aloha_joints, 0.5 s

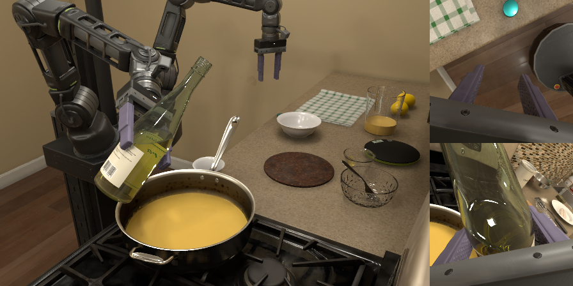R joints -28 2 -30 111 -100 52 56, 586 -463 1166, 60 -71 -37, -36 -65 67, 77. L joints -35 0 -54 96 -19 78 125, 413 421 1055, 0 0 -100, -62 -78 0, 55. Torso joints 518. Camera 1029 -922 1483, -49 76 -44, 84 54 -2
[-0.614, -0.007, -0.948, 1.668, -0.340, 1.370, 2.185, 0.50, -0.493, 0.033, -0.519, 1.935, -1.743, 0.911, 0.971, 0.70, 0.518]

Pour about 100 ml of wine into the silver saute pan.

[-0.614, -0.010, -0.947, 1.670, -0.341, 1.370, 2.186, 0.50, -0.604, 0.191, -0.370, 1.762, -1.518, 1.013, 0.992, 0.60, 0.519]
